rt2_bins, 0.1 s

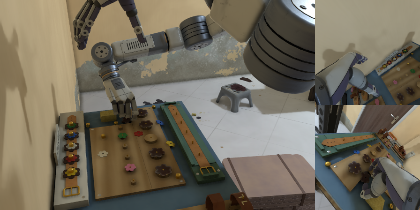R 585 -246 3, -4 8 -100, -42 90 9, 29, tips 16 17 107, 16 77 108, 7 44 74, -10 40 66, -22 40 59. L 611 27 355, 0 0 -100, -100 0 0, 96, tips 15 12 123, 21 -106 124, 4 -106 125, -13 -107 122, -28 -104 102. Base. Camera 608 659 546, -12 -87 -48, -99 14 -1

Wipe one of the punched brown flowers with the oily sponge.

0 128 128 127 128 128 128 178 128 128 128 128 128 128 128 128 128 128 128 128 128 128 128 128 128 128 128 128 128 0 128 128 128 128 128 128 128 128 128 128 128 128 128 128 128 128 128 128
